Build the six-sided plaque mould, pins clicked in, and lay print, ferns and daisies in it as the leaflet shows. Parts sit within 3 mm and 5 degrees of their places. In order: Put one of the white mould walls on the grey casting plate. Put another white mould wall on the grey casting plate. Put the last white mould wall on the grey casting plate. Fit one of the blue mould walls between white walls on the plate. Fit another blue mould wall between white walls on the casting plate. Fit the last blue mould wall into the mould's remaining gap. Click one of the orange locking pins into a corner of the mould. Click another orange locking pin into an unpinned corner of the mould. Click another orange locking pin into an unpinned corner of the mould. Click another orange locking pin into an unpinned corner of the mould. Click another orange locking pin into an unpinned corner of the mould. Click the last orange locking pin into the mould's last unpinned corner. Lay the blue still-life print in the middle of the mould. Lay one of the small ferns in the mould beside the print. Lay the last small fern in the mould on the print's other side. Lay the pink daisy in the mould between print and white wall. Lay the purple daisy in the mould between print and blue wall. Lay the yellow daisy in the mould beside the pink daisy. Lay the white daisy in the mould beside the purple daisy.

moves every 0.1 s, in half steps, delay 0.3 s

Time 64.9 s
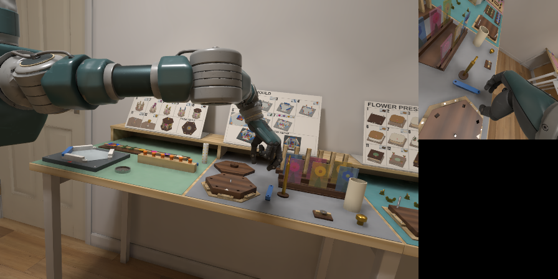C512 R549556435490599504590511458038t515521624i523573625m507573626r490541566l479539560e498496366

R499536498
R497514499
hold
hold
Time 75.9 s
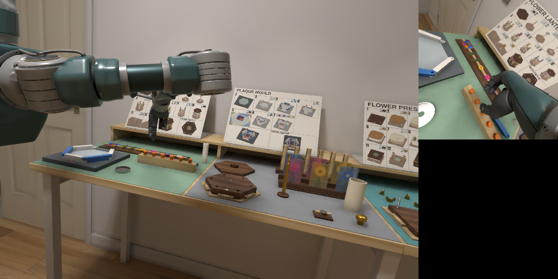C512 R455553495498600503485497599030t515524625i524569625m506569626r490540566l479539560e496491398

R599522521505538497500
R572542516503528496500
R543566511503518496500
R516570506
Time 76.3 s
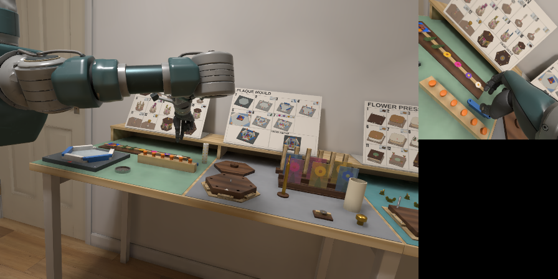C512 R476555500500600508511492599030t515524625i524569625m506569626r490540566l479539560e497493394

R503556501502502499500
R497532499
hold
hold
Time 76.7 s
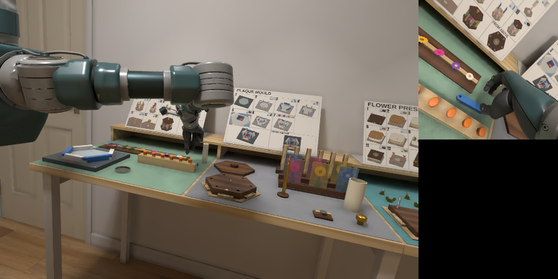C512 R482568502502600508519491598030t515524625i524569625m506569626r490540566l479539560e498499396

hold
R494506501
R491514504
R489522505
R491522504
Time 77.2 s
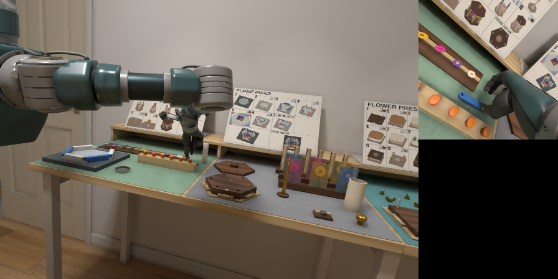C512 R482570502502600509519491598030t515524625i524569625m506569626r490540566l479539560e498500397

R493518503
R496510502
R497504504
R499502507
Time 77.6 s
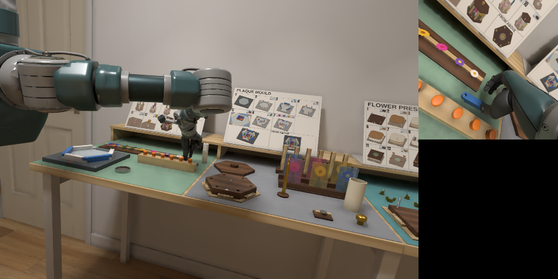C512 R481575503502600509519491598030t515524625i524569625m506569626r490540566l479539560e497502399

R499502512
R502502513
R501502511
R499502512
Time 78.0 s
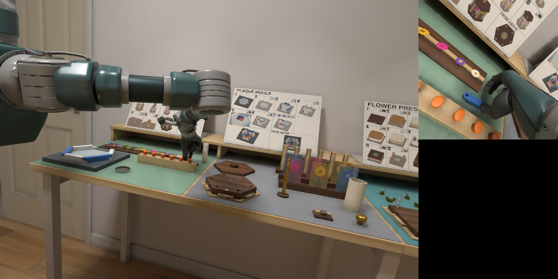C512 R481575504502600509519491598030t515524625i524569625m506569626r490540566l479539560e497502400

R499502512
R501502511e495492513
Rt501501499e497492508
hold
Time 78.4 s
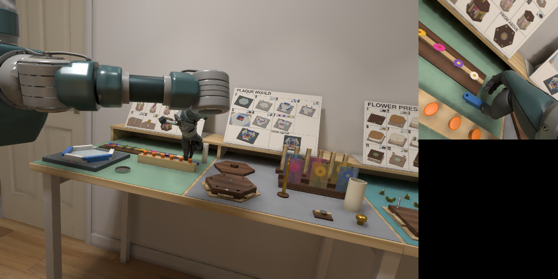C512 R481575507502600509519491598031t515524625i524569625m506569626r490540566l479539560e496502403

hold
R497500499
hold
Rt500496501i500503500m500504500
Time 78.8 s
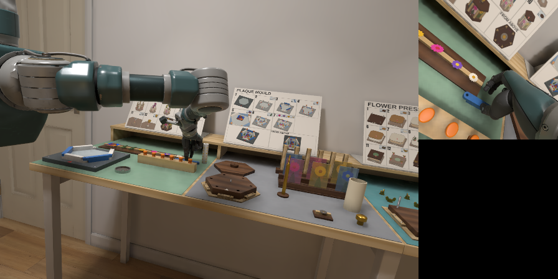C512 R482575508502600509519491598030t515525624i524569625m506569626r490540566l479539560e496501404

R497496499t500495501m500504499
R496490497i500503500
R500482496t501496501
R503474492497500499500t500499500
R509466487494500501500t500501500
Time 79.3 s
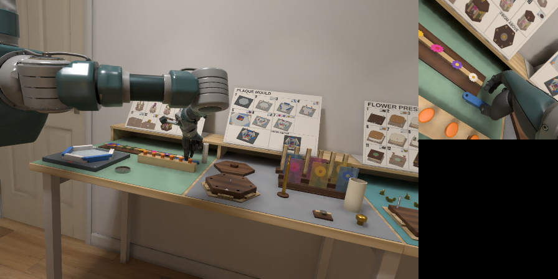C512 R482574508502600509519491598037t515521624i524572625m506573625r490540566l479539560e496501404

R516464481490500503500
R521478479490500503500
R521498479490500503500
R514512487494500501500
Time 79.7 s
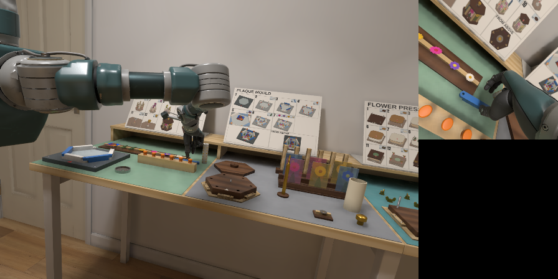C512 R485568505501600504519496598037t515521625i524573625m506573625r490540566l479539560e496497401

R505516493
R498512496
hold
hold
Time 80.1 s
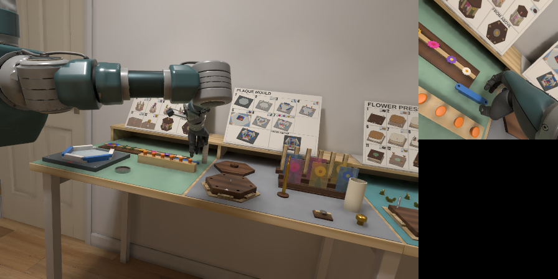C512 R488570502500600500519500598037t515521625i524573625m506573625r490540566l479539560e497497400

R496500500t500501500i500499500
R493506503t500506500i500495500m500496501
R490516507
R489528505t500505500i500495500m500495500
R491536504t500505500i500494500m500494500
